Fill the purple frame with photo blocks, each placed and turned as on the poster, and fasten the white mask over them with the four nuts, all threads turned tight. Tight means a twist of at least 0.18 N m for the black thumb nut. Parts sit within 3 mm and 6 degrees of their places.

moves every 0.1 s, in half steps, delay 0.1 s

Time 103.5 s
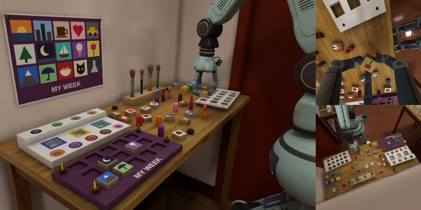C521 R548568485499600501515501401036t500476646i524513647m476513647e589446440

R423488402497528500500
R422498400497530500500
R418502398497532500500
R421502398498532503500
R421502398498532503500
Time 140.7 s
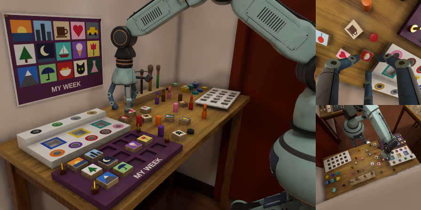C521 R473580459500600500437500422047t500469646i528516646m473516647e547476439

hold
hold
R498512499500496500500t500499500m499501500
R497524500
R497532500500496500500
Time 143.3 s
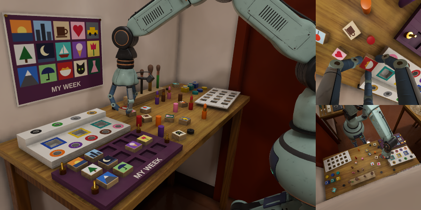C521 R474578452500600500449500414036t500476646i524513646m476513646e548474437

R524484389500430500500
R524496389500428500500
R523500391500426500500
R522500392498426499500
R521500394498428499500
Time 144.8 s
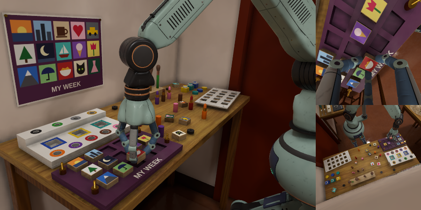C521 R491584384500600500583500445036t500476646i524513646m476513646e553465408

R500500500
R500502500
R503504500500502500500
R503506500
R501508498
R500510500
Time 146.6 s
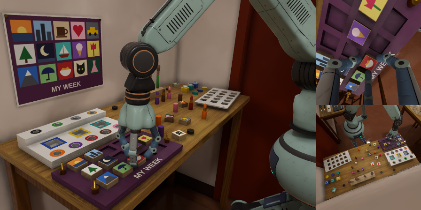C521 R491586384500600500583500444043t500472646i527515646m474515646e552467407

hold
R502500501i499499500m498501500
hold
R500500503m499500500
Rt500499500
R500492503i500501500
R502474501
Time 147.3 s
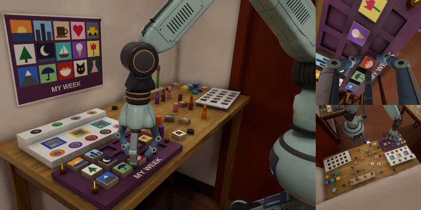C521 R491586384500600500583500444045t500470646i527514646m472515646e552466408

R513460517500502500500
R531454545500506500500t500499500i501501500
R550462574500510500500
R566478593500514500500
R573492603500516500500
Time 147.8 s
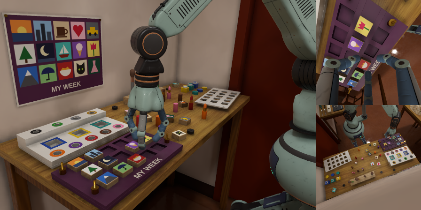C521 R497577394499600500580500441046t500469646i527516646m472515646e561458413

R575498607501516498500
R575504604501516498500
R569508598501516498500
R555516580503512500500
R537528554503506500500
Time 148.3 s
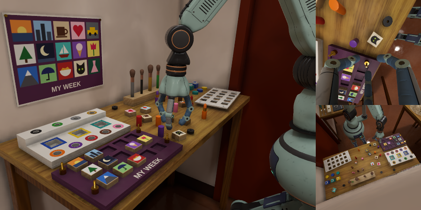C521 R517577422499600499570500429047t500469646i527516646m472515646e575449425

R520526530
R507514510
hold
R500500500
hold
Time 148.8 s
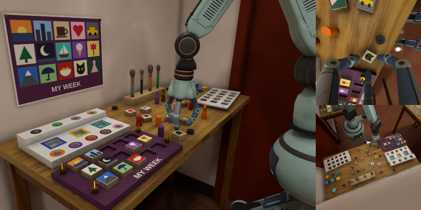C521 R522581430499600500568501427047t500469646i527516646m472515646e575449427

R500506500500502500500t500499500i501500500m500501500
R502516501500504500500
R502526501500504500500
R502532501
R502532501
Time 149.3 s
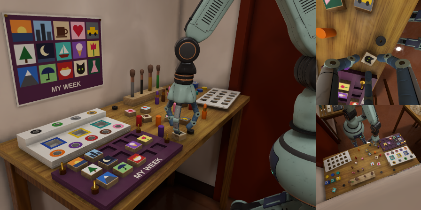C521 R523585430499600500567501426048t500468646i528516646m472516646e573451428

R500528500
R500518500
hold
R500500500
hold
hold
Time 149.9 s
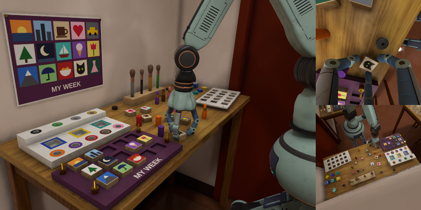C521 R523590430499600500567501425048t500468646i528516646m472516646e568454428

Rt500510500i490495500m509495500
hold
Rt500502501i499500500m501499500
Rt500499499i497499498m504498498
Rt500499499i495498497m505498497
Rt500505498i492496497m509496497
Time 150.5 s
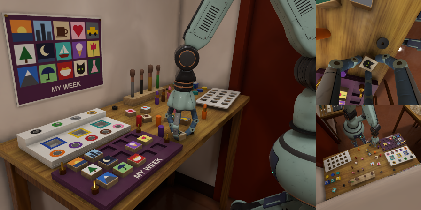C521 R523590430499600500567501425039t500473646i525514647m475514647e568453428

Rt500504499
Ri492497498
R500494500
R500482500
R498462496500502500500
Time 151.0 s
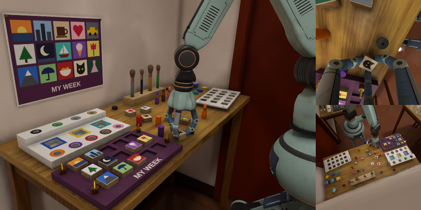C521 R523590430499600500567501425036t500475645i524512646m476512646e569453428

R493440490500506500500
R487436483500522500500
R483448475498550499500
R480464473498570499500
R478476469498574499500
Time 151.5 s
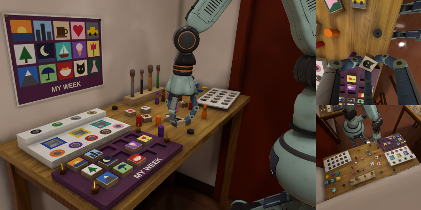C521 R521577427499600501556501417036t500475645i524512646m476512646e577448426

R478482469498576499500
R476488468500576500500
R478492469499574502500
R478494469497576500500
R480496470498576499500
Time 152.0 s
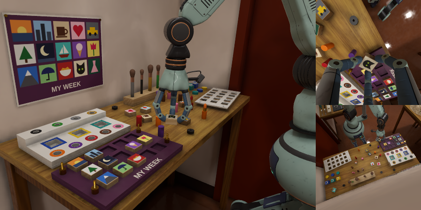C521 R514571418500600501482501402036t500475645i524512646m476512646e576448423

R477498471500576500500
R478500469499576502500
R480502470497576500500
R480502470497574500500
R477502471500574500500
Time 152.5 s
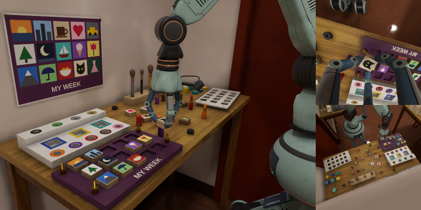C521 R509571410500600500421501439036t500475645i524512646m476512646e572450420

R478506469500576500500
R478508469497576500500
R478510469497576500500
R478516469500574500500i491498498
R478522469500572500500
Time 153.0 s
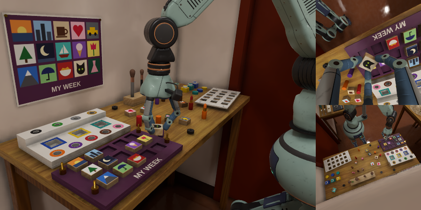C521 R503573401501600500400501506036t500475645i524512646m476512646e566454417

R480528473499568502500
R487536481499552502500t500502500m508498498
R493542490499528502500
R496536495499510502500
hold
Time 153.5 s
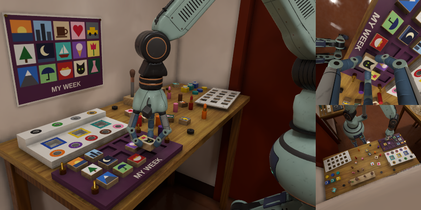C521 R498581395500600500417500555036t500475646i524513647m476512646e559460413

R500502500500500500500
hold
hold
R500502500
R500504500500498500500
R500506500500496500500
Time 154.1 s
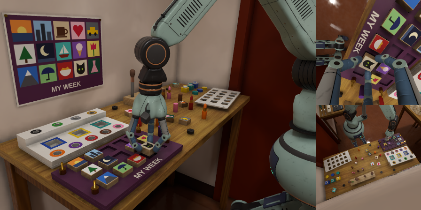C521 R498584395500600500417500556036t500475646i524513647m476512646e558461413

R500508500
R500508500
R500508500
R500506500
hold
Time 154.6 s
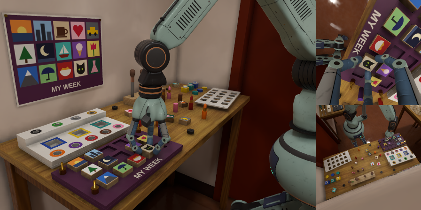C521 R498586395500600500416500555036t500475646i524513647m476512646e556462413

hold
Ri494498498m507499498
Rt500501500i498499500m502500500
Rt500499500i501501500m499501500
Rt500496500i503502500m497502500
Rt500496500i503502500m497502500
hold
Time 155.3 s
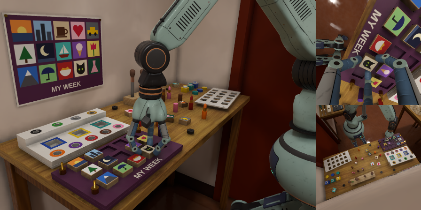C521 R498586395500600500416500555040t500474646i526513647m475513647e556462413

Rt500498500
hold
Ri502501500
hold
R502500501
Ri502501500
R502498501
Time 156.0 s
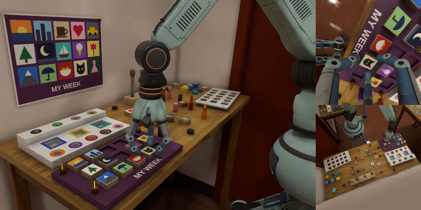C521 R498586395500600500416500555045t500470646i528515647m473515647e556462413

R503484500
R503466500i500499500
R500450500t500499500i499500500
R500444500m500501500
R500450500
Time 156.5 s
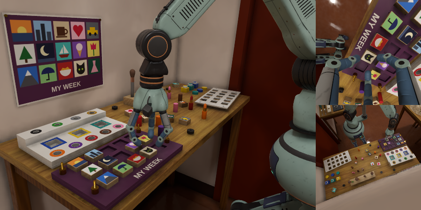C521 R499578395500600500416500555046t500470646i528515647m473515647e560458414

R500462500
R500480500
hold
hold
hold
R500500500 B501498499
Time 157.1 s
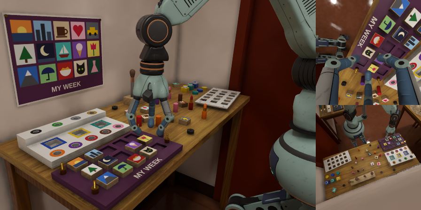C521 R499571395500600500416500555046t500469646i528516647m473515647e564455415

B503494496
B506487492
B510480487
B513475484
B514471481
